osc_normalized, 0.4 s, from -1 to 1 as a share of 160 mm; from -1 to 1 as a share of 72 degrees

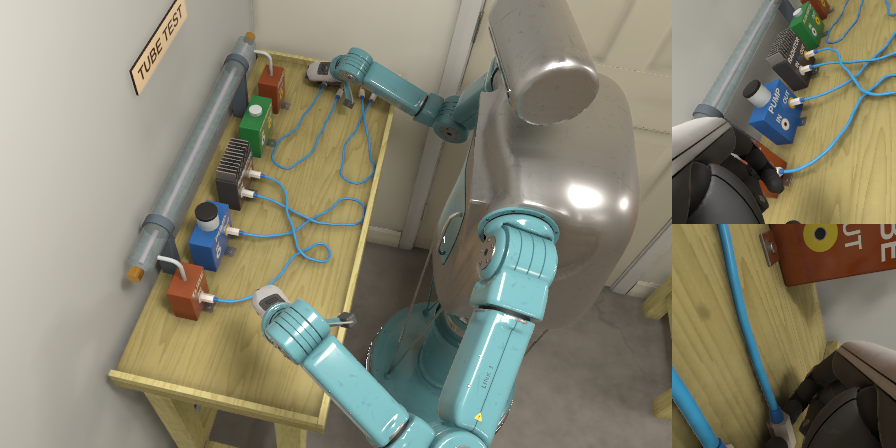R 506 -488 1, -6 -58 -81, 100 -10 0, 5, tips 18 31 107, 18 60 109, 6 44 74. L 414 343 177, 0 0 -100, -69 72 0, 15, tips 17 -26 107, 17 -69 107, 6 -43 74. Base. Camera 267 761 1108, 8 -57 -81, -98 -21 5

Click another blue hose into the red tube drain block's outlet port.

[0.002, 0.002, 0.038, 0.000, 0.000, 0.007, 1.00, 0.009, 0.068, -0.039, 0.016, -0.067, -0.046, -0.003, 0.000, -0.020, 0.000, 0.000, 0.000, 0.000, 0.000, 0.000, 0.68, 0.000, 0.000, 0.000, 0.000, 0.000, 0.000, 0.000, 0.000, 0.000, 0.000, 0.000, 0.000]
